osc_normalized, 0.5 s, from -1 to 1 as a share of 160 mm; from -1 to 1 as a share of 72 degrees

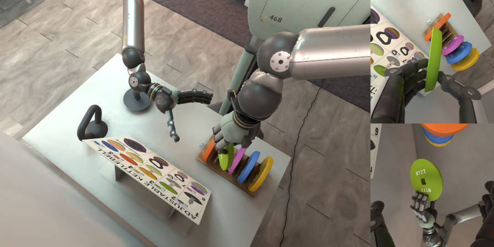R 438 -164 270, 20 98 -2, -98 20 0, 126, tips 0 -93 133, 23 91 135, 0 91 135, -23 91 135. L 496 -38 332, 0 1 -100, -52 86 1, 12, tips 0 14 144, 23 -14 147, 0 -15 146, -23 -17 147. Base. Camera 761 -92 899, -42 -13 -90, -41 91 6

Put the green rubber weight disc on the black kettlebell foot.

[0.000, 0.000, 0.000, 0.000, 0.000, 0.000, -1.00, 0.000, 0.000, 0.000, 0.000, 0.000, 0.000, 0.000, 0.000, 0.000, 0.000, 0.000, 0.000, -0.153, -0.286, -0.020, -0.003, 0.002, -0.370, 1.00, 0.000, 0.000, 0.000, 0.000, 0.000, 0.000, 0.000, 0.000, 0.000, 0.000, 0.000, 0.000, 0.000, 0.000, 0.000]
